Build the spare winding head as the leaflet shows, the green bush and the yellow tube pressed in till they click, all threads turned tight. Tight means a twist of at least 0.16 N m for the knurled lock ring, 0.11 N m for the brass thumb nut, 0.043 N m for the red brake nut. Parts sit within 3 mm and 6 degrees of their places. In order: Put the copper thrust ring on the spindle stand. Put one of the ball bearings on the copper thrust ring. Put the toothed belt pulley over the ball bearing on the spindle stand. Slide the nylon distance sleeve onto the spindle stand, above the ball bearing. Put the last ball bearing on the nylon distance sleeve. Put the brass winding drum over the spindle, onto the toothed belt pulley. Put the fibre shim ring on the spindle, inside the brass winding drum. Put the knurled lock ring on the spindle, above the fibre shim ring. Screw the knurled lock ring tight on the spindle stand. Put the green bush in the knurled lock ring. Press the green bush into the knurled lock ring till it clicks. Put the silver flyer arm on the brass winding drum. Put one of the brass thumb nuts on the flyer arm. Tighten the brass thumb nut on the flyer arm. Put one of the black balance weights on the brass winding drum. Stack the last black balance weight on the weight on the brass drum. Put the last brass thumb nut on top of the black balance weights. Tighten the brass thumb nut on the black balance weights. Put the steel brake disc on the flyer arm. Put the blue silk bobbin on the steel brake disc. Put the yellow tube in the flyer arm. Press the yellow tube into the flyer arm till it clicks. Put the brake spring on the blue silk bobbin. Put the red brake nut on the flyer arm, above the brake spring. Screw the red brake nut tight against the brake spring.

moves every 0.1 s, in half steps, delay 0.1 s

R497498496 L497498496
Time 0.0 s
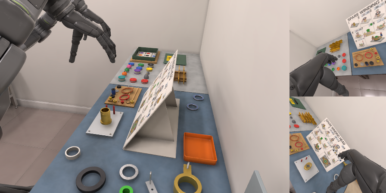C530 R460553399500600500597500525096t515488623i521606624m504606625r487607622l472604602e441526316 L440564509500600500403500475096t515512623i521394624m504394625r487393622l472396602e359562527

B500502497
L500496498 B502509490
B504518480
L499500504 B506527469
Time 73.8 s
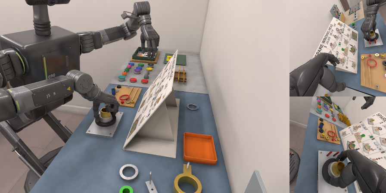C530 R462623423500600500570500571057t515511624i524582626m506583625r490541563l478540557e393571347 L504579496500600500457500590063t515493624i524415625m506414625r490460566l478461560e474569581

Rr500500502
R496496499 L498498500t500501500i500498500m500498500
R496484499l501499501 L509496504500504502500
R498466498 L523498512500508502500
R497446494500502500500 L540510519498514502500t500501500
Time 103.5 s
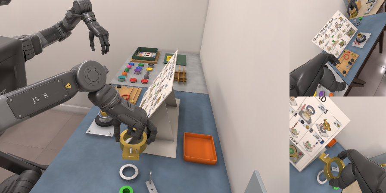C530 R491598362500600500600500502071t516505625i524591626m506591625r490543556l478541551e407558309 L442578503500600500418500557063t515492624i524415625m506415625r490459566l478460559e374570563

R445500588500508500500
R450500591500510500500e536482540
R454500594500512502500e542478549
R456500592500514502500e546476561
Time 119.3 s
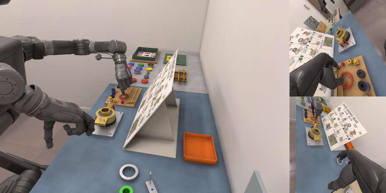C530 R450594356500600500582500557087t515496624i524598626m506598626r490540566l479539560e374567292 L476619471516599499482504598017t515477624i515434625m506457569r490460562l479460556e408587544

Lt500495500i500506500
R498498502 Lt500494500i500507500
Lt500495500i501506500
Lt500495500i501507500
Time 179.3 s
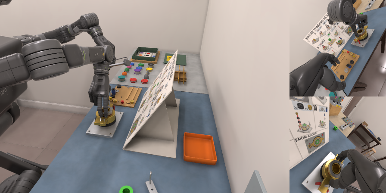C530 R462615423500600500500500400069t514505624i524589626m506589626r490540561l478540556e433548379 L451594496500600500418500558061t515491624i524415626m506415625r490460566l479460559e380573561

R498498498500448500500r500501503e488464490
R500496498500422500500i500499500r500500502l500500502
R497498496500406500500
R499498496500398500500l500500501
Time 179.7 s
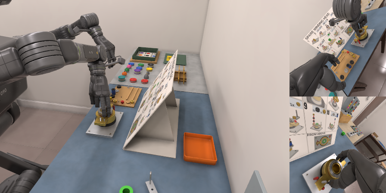C530 R462615423500600500533500406068t515505624i524588626m506588626r490541565l478540558e432543376 L451594496500600500419500558061t515491624i524415626m506415625r490460566l479460559e380573561

R498498498500394500500r500500501
R498498498500394500500
R498496498502396500500l501499501e486498411
R498496498502398500500
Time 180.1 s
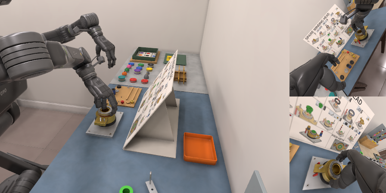C530 R462615423500600500588500453068t515505624i524588626m506588626r490540566l478540559e430541361 L451594496500600500419500558061t515491624i524415626m506415625r490460566l479460559e380573561

R498498498500396500500
R497500496500396500500e477522409
R499498496500398500500
R499498496502408500500
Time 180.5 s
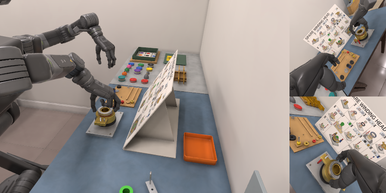C530 R461615423500600499597501526068t515505624i524588626m506588626r490540566l479539560e426543341 L451594496500600500419500558061t515491624i524415626m506415625r490460566l479460559e380573561

R500498498502418502500
R500498498502424502500
R500498498500426500500
R500498498500426498500t500501500i500501500e509564484
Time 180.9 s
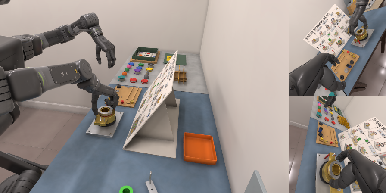C530 R461615423499600500564501577068t515505624i524588626m506588626r490540566l479539560e423548331 L451594496500600500419500558061t515491624i524415626m506415625r490460566l479460559e380573561

R500498498502428500500t500502500m500499500
R499500496502432500500t501507500i500498500m500497499r500500498l500500499
R497498496500450500500t501511500i500495500m500495499r500500497l500500497
R496498499500476500500t501513500i500493500m500493500r500500497l501500497
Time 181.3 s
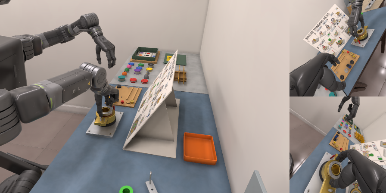C530 R461615423500600500519500598064t515508624i524588626m506586625r490540566l479539559e425561329 L451594496500600500418500558061t515491624i524415626m506415625r490460566l479460559e380573561

Rt499497500i500500499m500502501r500500501l500500501
R498498500500498498500t499495500i500502500m500504501l500500502
Ri500503500m500505500
Rm501505500r500500501l500500501
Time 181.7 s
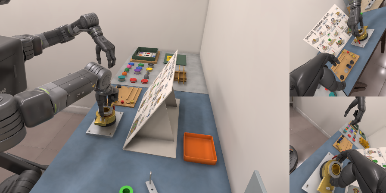C530 R461615423500600500509500600060t515509625i524585625m506583626r490540565l479539559e426563330 L451594496500600500419500558061t515491624i524415626m506415625r490460566l479460559e379573561

Rt500503500i500496500m501497500
R498498502500502500500t500505500i500495500m500495500
Ri500495500m500495500
Rt500499500i500495500m500495500
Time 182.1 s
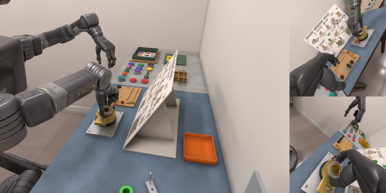C530 R461615423500600500509500600057t515509625i524582625m506580626r490540566l479539559e426563330 L451594496500600500418500558061t515491624i524415626m506415625r490460566l479460559e379573561

R498498498500506500500i500495500m500500499
R498498498500528500500i500495500
R499498496500552500500t501505500i500499500m500498500
R499498496500568498500t501510500i500498500m500495500r500501498l500500498
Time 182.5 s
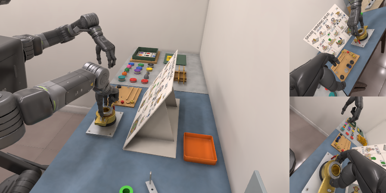C530 R461615423500600500522500598057t515507625i524578626m506580625r490540566l479539559e425561330 L451594496500600500418500558061t515491624i524415626m506415625r490460566l479460559e379573561

R499498496500574498500t501514499i499496499m500492499r500500497l501500497
R498498498500578500500i499494499r500500497e498466511
R498498498500580502500t500511499r500500497l501501497
R498498498500584500500r500500497
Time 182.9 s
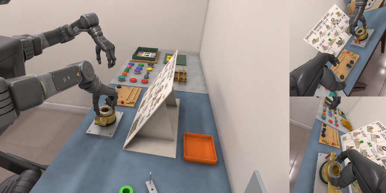C530 R461615423500600499567501574053t515511624i524578625m507579625r490540563l479539557e423553330 L451594496500600500418500558061t515491624i524415626m506415625r490460566l479460559e380573561

R498498498500592500500t501510499r500500497l500500498
R498498498500600500500r500500497l500500498e526474573
R498498498500606500500
R496498499500606500500r500501497l500501498
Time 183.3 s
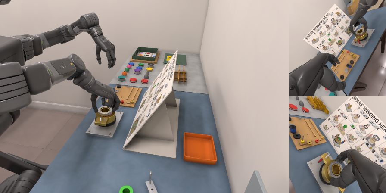C530 R462615423500600500599500517054t514511624i524578625m507579625r491540559l479540554e427549339 L451594496500600500419500558061t515491624i524415626m506415625r490460566l479460559e380573561

R496498499500606500500e525490599
R496498499498606502500
R494498499498606502500t502511499r499501499l500501499
R494498501500604502500e512512587
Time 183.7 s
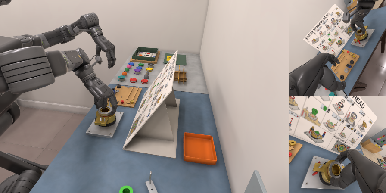C530 R462615423500600500584500446054t514511624i524578625m507579625r491541557l479541552e432546358 L451594496500600500419500558061t515491624i524415626m506415625r490460566l479460559e380573561

R494500501500604502500e500486586
R494498501500602502500t502510500m500491498r500502499e487468586 Le500502500
R494498503500592502500
R494498503500574502500t501508500i499495500m500493499e508532531
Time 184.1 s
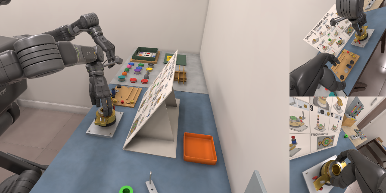C530 R462615422501600500527500404053t515511624i524579625m507580625r490543556l478542551e432544374 L451594496500600500419500558061t515491624i524415626m506415625r490460566l479460559e380573561

R494498503502544502500t500503500i500498500m500497500r500499500
Rt500499500i500499500m500499500
R494498503502504502500t500498500i500501500m500501500
R494500503501502504500t500497500i500501500m500501500
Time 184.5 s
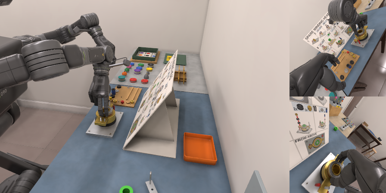C530 R462615423501600500501500400056t514510625i524580626m507582626r490542556l478542551e434548378 L451594496500600500419500558061t515491624i524415626m506415625r490460566l479460559e380574561

Rt500497500i500502500m500501500
Rt500495500i499505500m500505500r500499501l500500501
Rt500497499i499507499m500505499r500500503l500498504
Rt500498499m500504499r500499503l500499503
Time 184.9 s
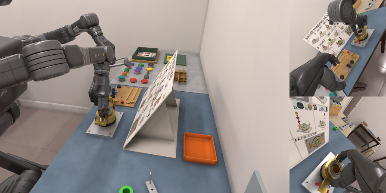C530 R462615423500600500500500400065t514506625i524585626m507586626r490541557l478542552e434549379 L451594496500600500418500558061t515491624i524415626m506415625r490460566l479460559e380574561

Rt501500500i500502500m500501500r500499507l501498505
R497498496500488500500r500499505l501499504
R497498496500466500500i500499500r500500504l501499504
R498496498502440500500i500499500r500500502e494476477
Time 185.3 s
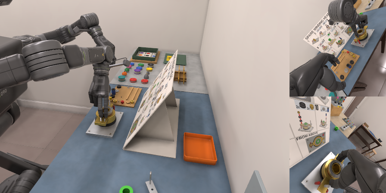C530 R461615423499600500506500400068t515505624i524589625m507588626r490540563l479539558e434549379 L451594496500600500418500558061t515491624i524415626m506415625r490460566l479460559e380574561

R500496498502416500500r500500502
R499496496500400500500l500500501
R497498496500396500500e491478439
R498498498502396500500
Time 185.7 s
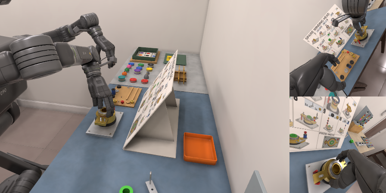C530 R461615423499600500562500422068t515506624i524588625m507588626r490540566l479539559e432544371 L451594496500600500419500558061t515491624i524415626m506415625r490460566l479460559e380573561

R498498498502396500500e485486417
R498496498500396500500
R498496498500396498500
R497498496500398500500e479518408
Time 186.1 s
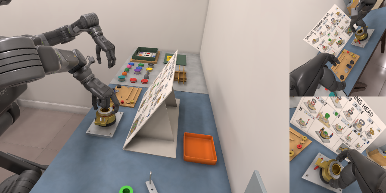C530 R461615423499600499599501485068t515506624i524588625m507588626r490540566l479539560e429541354 L451594496500600500419500558061t515491624i524415626m506415625r490460566l479460559e380574561

R497500496500398500500
R499498496502400500500
R500498498502410500500e481526442
R500498498502418502500
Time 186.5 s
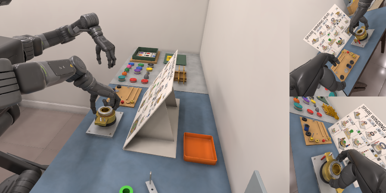C530 R461615423500600499584501554068t515506624i524588625m507588626r490540566l479539560e424546336 L451594496500600500419500558061t515491624i524415626m506415625r490460566l479460559e380574561

R500498498500422502500
R502498498502424500500
R500498498502424500500t500502500i500498500m500498500e509564484
R499500496500430500500t500505500l500500499
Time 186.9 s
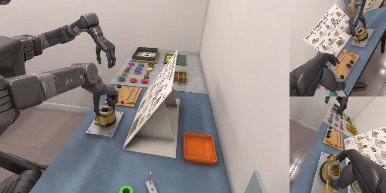C530 R461615423500600500544500590067t515506624i524588625m507588626r490540566l479539560e423552330 L451594496500600500418500558061t515491624i524415626m506415625r490460566l479460559e380573561

R497498496500438500500t500502500l501500500
R498496498502460498500
hold
R496500499500496500500
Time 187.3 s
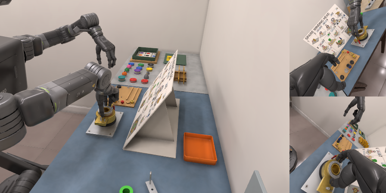C530 R462615423500600500509500600062t515508624i524586625m506585626r490540566l479539560e425562330 L451594496500600500419500558061t515491624i524415626m506415625r490460566l479460559e380574561

hold
R496498501
Rt500505500i500495500m500495500
R496500503
R496500503498502498500t500505500i500495500m500495500
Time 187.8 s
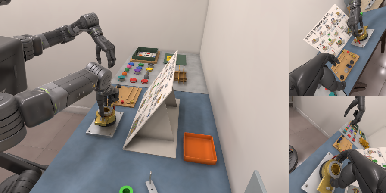C530 R461615423500600500509500600060t515509624i524585625m506583626r490540566l479539560e426563330 L451594496500600500419500558061t515491624i524415626m506415625r490460566l479460559e380574561

Rt500499500i500495500m500495500
R498498498500514500500i500495500m501500500
R498500498500538500500t500501500i501500500m500499499
R497500496500558500500t501508500i500499500m500498499l500500499
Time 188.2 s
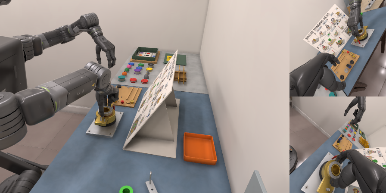C530 R461615423500600500513500599056t515508624i524579625m506579626r490540566l479539560e426562330 L451594496500600500418500558061t515491624i524415626m506415625r490460566l479460559e380574561

R497498496500570500500t501512500i499497500m500495499r500500497l500500498
R498496498500576500500t501514499i499494499m500493499l500500497
R498498498500580500500r500500497e499464514
R498498498502582500500i499493499m500491498r500500497l501500497
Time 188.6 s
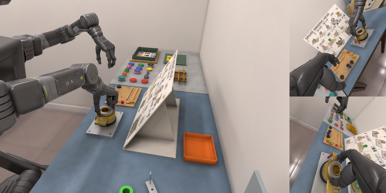C530 R461615423499600499555501583054t515511624i524579625m506580625r490540564l479539558e423553330 L451594496500600500418500558061t515491624i524415626m506415625r490460566l479460559e380574561

R498498498500586500500t502512499r500500497
R498498498500596500500r500500497l501501498
R498498498500602500500r500500497l500500498e529478580
R496498499500604500500
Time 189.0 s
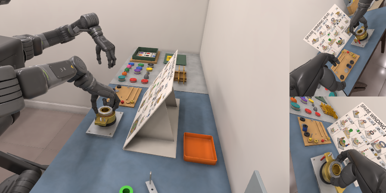C530 R461615423499600500593501536053t514512624i524579625m507580625r491540560l480539555e426549337 L451594496500600500418500558061t515491624i524415626m506415625r490460566l479460559e380573561

R496498499498606500500r499501498l500501498e523482602
R496498499498606500500
R494498499498606500500
R494498499500606502500r500501499l500501499e514510589
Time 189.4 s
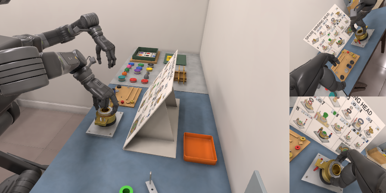C530 R462615423500600500593500464053t515512624i524579625m507580625r490541558l479540552e431545356 L451593496500600500419500558061t515491624i524415626m506415625r490460566l479460559e380573561

R494498499500606502500e509510584
R494498499498606502500e499490584
R492498499498598502500t501511499m499491498r500501499l500501499e492482577 Le500498500
R492496501500584502500e496498554
